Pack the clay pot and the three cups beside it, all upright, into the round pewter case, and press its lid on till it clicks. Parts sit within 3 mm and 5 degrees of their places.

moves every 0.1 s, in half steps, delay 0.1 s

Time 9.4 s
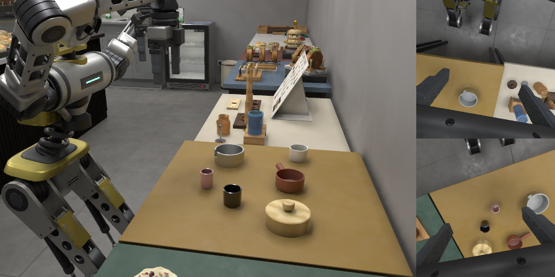C522 R475554487500600500527500596110e422513441 L455552554501600500527500596110e453513625

hold
B505500495
B518500483
B534499468
R505504496 B546498457
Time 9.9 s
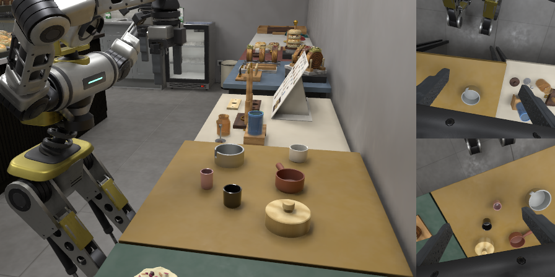C522 R479553481501600500532500595110e424513437 L463552549501600500532500595110e464513619

B551498452
R499500498 B548498454
B539499463
B524499477
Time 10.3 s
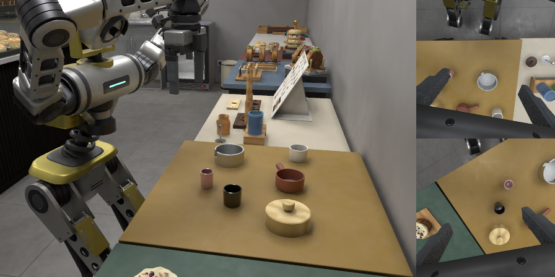C522 R491554462500600500545500590110e430513426 L484552531500600500544500590110e494513601

B508499491
hold
R497498504
hold
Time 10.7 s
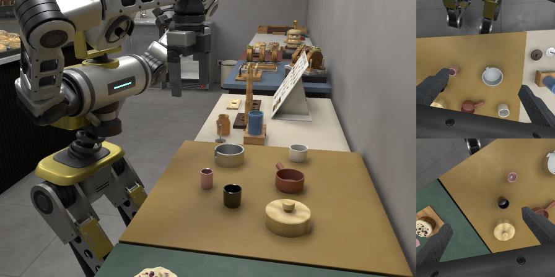C522 R491554460500600500546500589110e430513425 L485552529501600500546500589110e497513599

hold
hold
R488496488 L514510493500492500490
R475494476 L533522486500480500500
